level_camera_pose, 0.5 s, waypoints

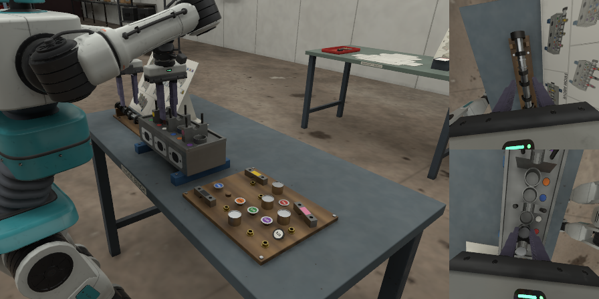R -184 376 1056, 0 100 -1, -80 0 -60, 30. L -389 419 1329, 0 100 0, 80 0 60, 45. Base. Camera 504, 0 43 90, 100 -1 0
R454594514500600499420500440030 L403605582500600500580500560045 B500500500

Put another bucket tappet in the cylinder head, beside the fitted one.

R454594514500600500420500440045
